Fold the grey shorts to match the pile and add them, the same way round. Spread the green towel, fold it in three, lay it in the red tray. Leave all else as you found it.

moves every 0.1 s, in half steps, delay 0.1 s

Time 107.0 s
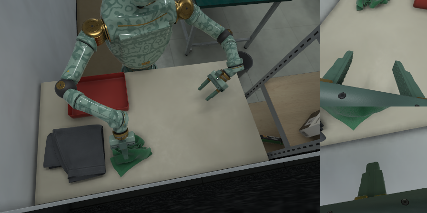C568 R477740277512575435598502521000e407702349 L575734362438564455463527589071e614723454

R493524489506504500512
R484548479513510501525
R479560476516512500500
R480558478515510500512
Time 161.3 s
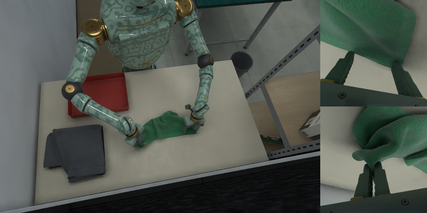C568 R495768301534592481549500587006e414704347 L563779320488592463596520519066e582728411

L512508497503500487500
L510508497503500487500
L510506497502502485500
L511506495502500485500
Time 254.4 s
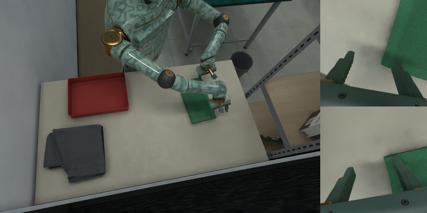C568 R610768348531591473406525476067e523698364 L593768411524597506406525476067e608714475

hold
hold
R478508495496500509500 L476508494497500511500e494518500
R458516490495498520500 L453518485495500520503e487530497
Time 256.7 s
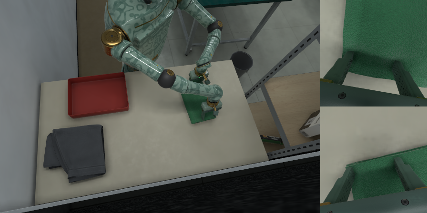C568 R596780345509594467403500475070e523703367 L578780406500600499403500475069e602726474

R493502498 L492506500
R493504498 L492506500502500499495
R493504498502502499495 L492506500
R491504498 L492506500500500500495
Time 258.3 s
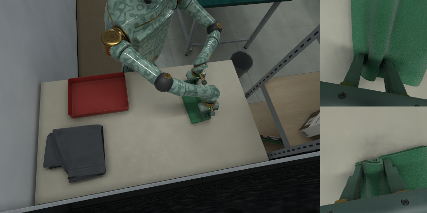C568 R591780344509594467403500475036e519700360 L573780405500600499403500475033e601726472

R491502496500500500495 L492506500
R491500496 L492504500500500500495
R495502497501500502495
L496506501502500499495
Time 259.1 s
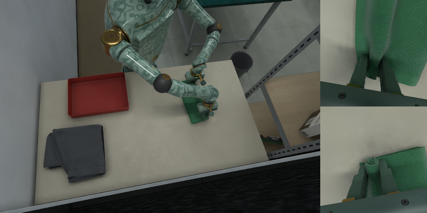C568 R589780343509594467403500475022e518699358 L571780404500600499403500475021e600726471

R499504498500500500495 L501506502502500499500
hold
R498500499 L499504502
R496490499 L492494500500500500495
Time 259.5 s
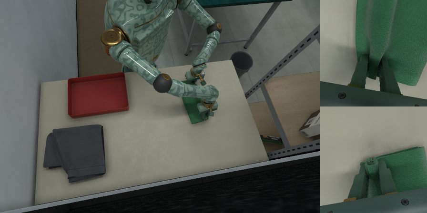C568 R589780343509594467403500475019e518699359 L571780404500600499403500475020e600726471

R491480498500502500495 L485482500
R488472495500502500504 L483472498502500499495e501490487
R486468495500500500500 L483468498
R484466496500500500504 L485468498500500500495
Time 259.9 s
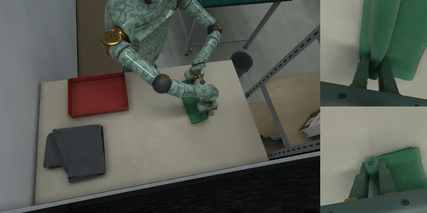C568 R588777343509594467403500475017e517696356 L570778404500600499403500475017e601725469

R483464496 L485466498
R481464497 L483464498500500500504
R479464497e478478479 L483464498
R476462496 L485462498
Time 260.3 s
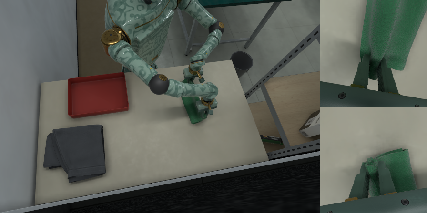C568 R585769342509594467403500475017e513690352 L566770403500600499403500475015e602720466

R474458494500504500500 L485458498500502500500
R469456493500506500500 L483456498500506500500
R467454494500508500500 L483454498501508502500
R465454493501510502500 L485454498501510502500
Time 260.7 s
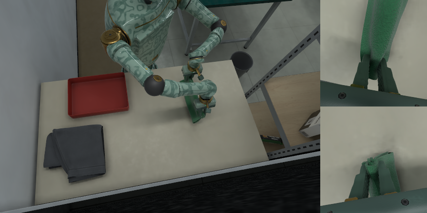C568 R579761341508594467403501477017e507684347 L563761403500600499403500477015e603713463

R463456493501514502500 L487456499500512500500
R461460494500514500500 L489460499500512500500e499476488
R459464494498514501500 L490464501500512500500e499480488
R459468494501514502500 L492468500502514499500e500480492
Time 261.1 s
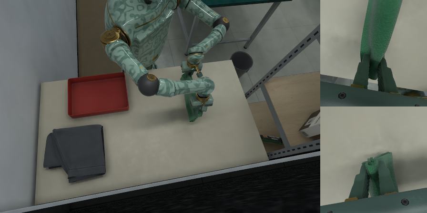C568 R572752339506594467401501485017e501677343 L560752402500600499401500485015e603707460

R460472496501516502500 L496472501502516499500
R458474496500516500500 L498474501500516500500
R455476501500518500500 L496476501500516500500
R455476503500520500500 L498476501500518500500
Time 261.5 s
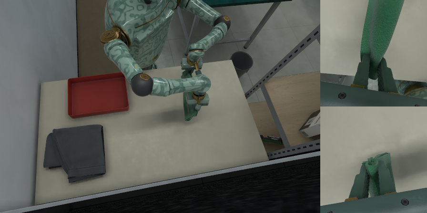C568 R565746338502594466400500494016e495672341 L559747402500600500400500494015e603703459

R453478504501522502500 L499478502500520500500
R452480506501522502500 L499480502500522500500
R451480509501522502500 L497480503500522500500
R447482510498524501500 L497482503502524499500
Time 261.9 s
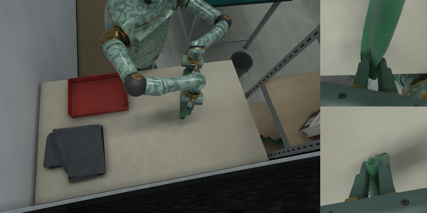C568 R555741339498594467400500508016e488668339 L559742402500600499400500508015e603700458

R447486510498526501500 L499484502502526499500
R445488512501526502500 L499488502500526500500e497506497
R449490511501526502500 L499492502500524500500
R467494509 L499496502500516500500
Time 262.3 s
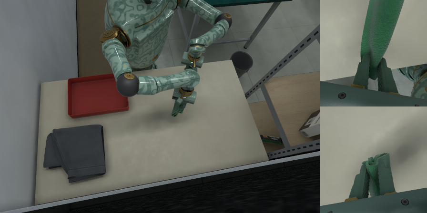C568 R544738340492594467403501525016e482665337 L559738403500600500403500525015e603699457

R486498504500508500500
R498500501
hold
hold
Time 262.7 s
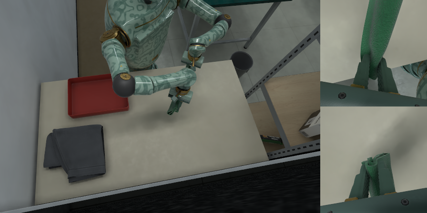C568 R539737342489594468406500535016e479665336 L559738403500600499406500534015e603700457

hold
hold
hold
hold
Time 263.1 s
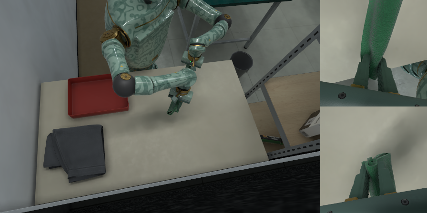C568 R539737342489594468406500534016e479665336 L559738403500600499406500534015e603700457

hold
hold
hold
hold
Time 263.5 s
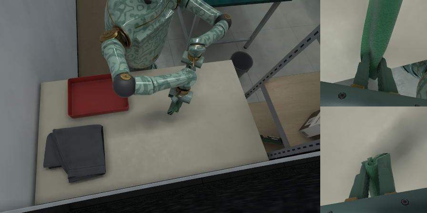C568 R539737342489594468406500534016e479665336 L559738403500600499406500534015e603700457

B500500499
B498500493
B496500484
R496498501500500500500 B493500474
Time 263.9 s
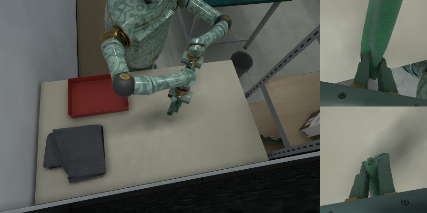C568 R537737341488594468407500536016e478665336 L558738402500600499406500535015e603700457

B491499465
B488499456
R498498499 L498498501 B486500448
B484500441
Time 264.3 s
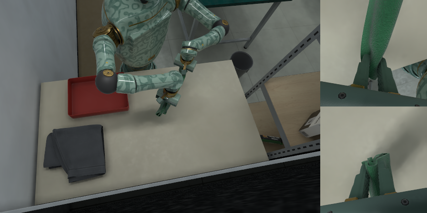C568 R522737339485594470410500544016e462665339 L549738397500600500410500544015e598700447

B482500435
B481500429
B480500424
B479499420
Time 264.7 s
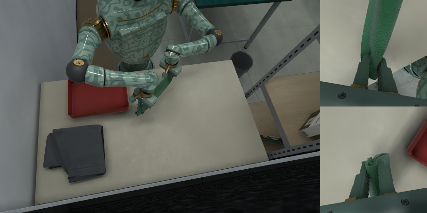C568 R488737339479594474422500562016e433665350 L526738390500600500422500562015e587700430

B478500418
B477500416
B477500416
B478500417
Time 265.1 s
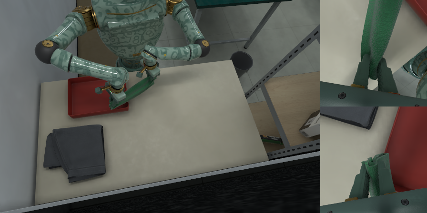C568 R454737346474594479437500577016e400665371 L503738388500600500436500577015e569700412

B479500420
B480500423
B481500427
B482500433
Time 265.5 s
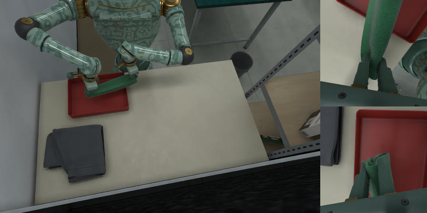C568 R417737364470594486459500591016e374665400 L474738392500600500459500591015e547700399

B483499439
B485499446
B488500454
B490500463
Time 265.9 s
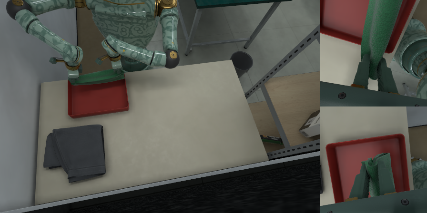C568 R395737382468594491476500597016e358665425 L456738399500600500476500597015e528700393

B493500471
B495500481
R500500500 B497500491
hold
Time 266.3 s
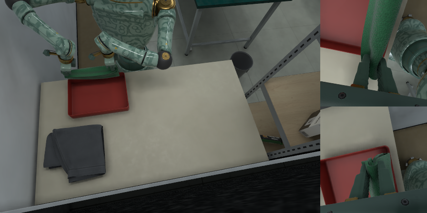C568 R386737390467594494483500599016e352665439 L449738403500600500483500599015e519700391

hold
hold
hold
hold
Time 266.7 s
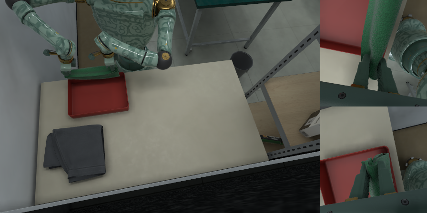C568 R387737390467594494483500599016e352665439 L450738403499600500483500599015e519700392

R501498502500500500500
hold
hold
hold
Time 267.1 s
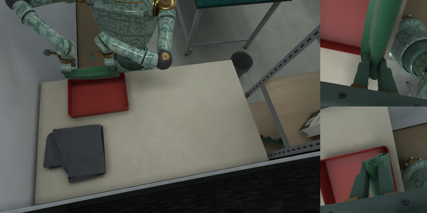C568 R387737390467594494483500598016e352665439 L450738403499600500483500599015e519700392

R499510502 L501510502
R500520506 L499520504500502500500
R500526506501502502500 L499526504
R499526504 L499526504
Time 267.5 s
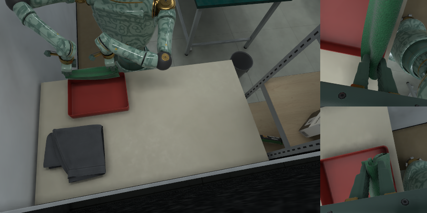C568 R387740391467594494483500598016e352666439 L449740403499600500483500599015e519702392

R499526504498502501500 L501526504499502498500
R499526504 L501526502
R499526502500502500500 L498526501500502500500
R500528500 L501526502
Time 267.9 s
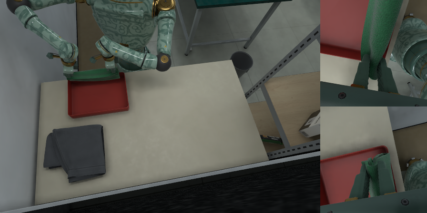C568 R386745392466594494484500599016e352669438 L449746404500600500484500599015e519706393

R500528500 L502528499500502500504e500532508
R500528500 L499528498
R499530498 L499530496
R498528494 L501530496
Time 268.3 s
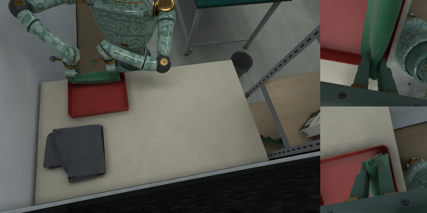C568 R386752391466594495484500599016e352673436 L449753403500600500485500599014e519712394

R500526494 L503528495
R502524493 L502524493
R502522491 L504522491
R501520487 L503520487
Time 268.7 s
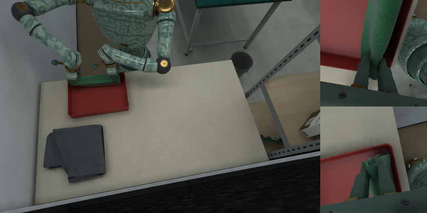C568 R386758390466594495484500599016e353676434 L449758402500600500485500599014e519717396

R504518483 L504516483
R505516478 L505514480e504520509
R505514478 L505516478
R503514479 L505516478
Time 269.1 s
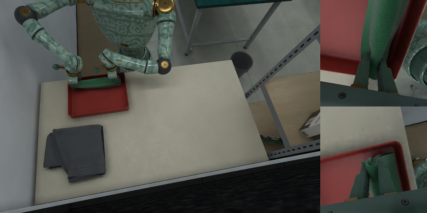C568 R387762386466594495484500599016e355679432 L450762398500600500485500599014e520721397

R503514479 L505514480
R503512479 L505512480
R505512480 L505514480
R505512480 L507514480
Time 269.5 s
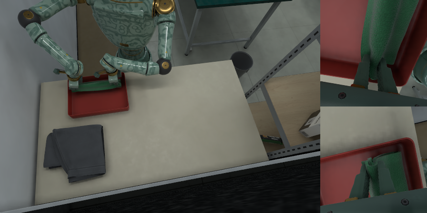C568 R388765382466594495484500599016e358682429 L451765394500600500485500599014e521724399

R503512479 L505512480
R503512479 L505512478
R503512479 L505512480
R503510481 L505510480
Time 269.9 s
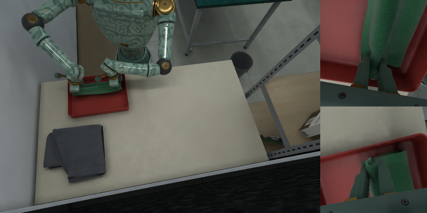C568 R389768376466594495484500599016e362684427 L452769388500600500485500599014e522726400

R503504487 L503506489
R501500496
L500498500
hold
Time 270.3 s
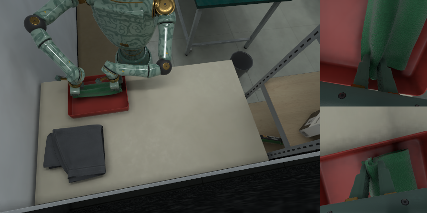C568 R389769374466594494484500599016e364686425 L452770386500600500485500599014e522727400

R500500500 L502498499
R502504491 L506504492
R506508484 L508508483
R510512481 L510512481
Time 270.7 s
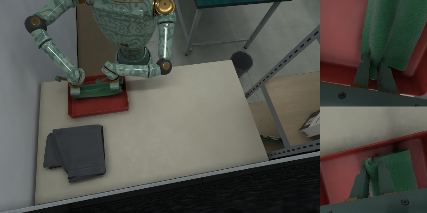C568 R390770373466594495484500599016e365686425 L453770385500600500485500599014e522727400

R508512483 L508512483e502514506
R505512488 L507512488e500514508
R504510491 L504510493
R503510495 L503510497
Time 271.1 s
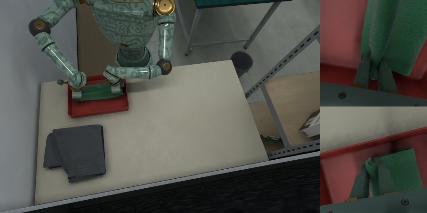C568 R391773369466594495484500599016e368689423 L454773381500600500485500599014e522730402

R501512502 L502512501
R499510502 L502512501
R499510502 L501510502
R499510504 L501510504
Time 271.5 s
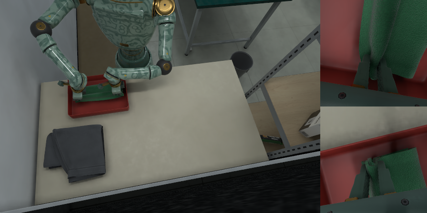C568 R392775369466594494484500599016e369691423 L454775381500600500485500599014e522731403

R500510506 L502512508
R498512509 L500512508
R498512509 L500512508
hold
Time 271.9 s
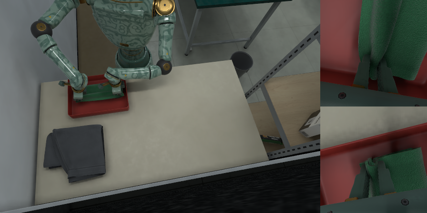C568 R392777370466594494484500599016e369692423 L454777382499600500485500599014e523732404

L501508504
hold
hold
R499504498500502500510 L502506499501500498510
R500504494500502500507 L503506497501500498507
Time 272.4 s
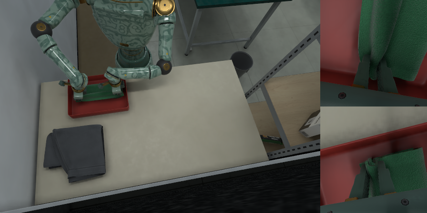C568 R391778371466594494484500599017e369692423 L454778383499600499485501599014e522733404

R502502491 L504506493
R502500491500500500506 L504500491500500500507
R500500492 L504500491
R500500492501498502506 L502500491500500500506
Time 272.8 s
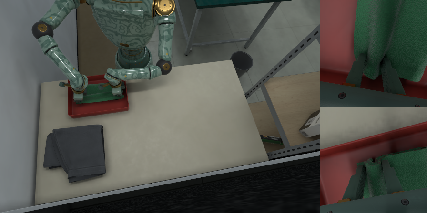C568 R392778369467594495485500599030e370693422 L455778381500600500485500599029e522733404

R502500491 L502500491
R502500491500500500507 L502500491500500500507
R502500491 L502500491
R502500491500500500507 L502498491500500500507
